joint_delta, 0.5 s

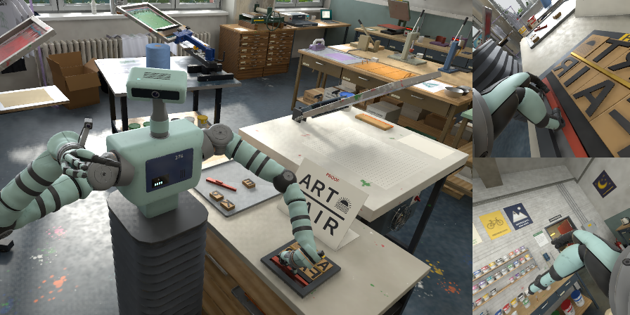R joints 30 82 30 133 65 -83 147, 396 -347 677, 88 48 3, 44 -82 35, 81, tips 13 -10 103, 18 89 104, 3 90 105. L joints 64 42 -87 57 -121 119 -10, 424 318 19, -1 17 -99, 100 2 -1, 22, tips 13 -16 90, 13 -64 91, 5 -38 53. Torso joints 363. Base. Camera 1043 -560 1083, -65 58 -49, 63 77 9

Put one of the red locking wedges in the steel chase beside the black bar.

L499500499495501499496505t499504500i500496500m500500500 B500500500
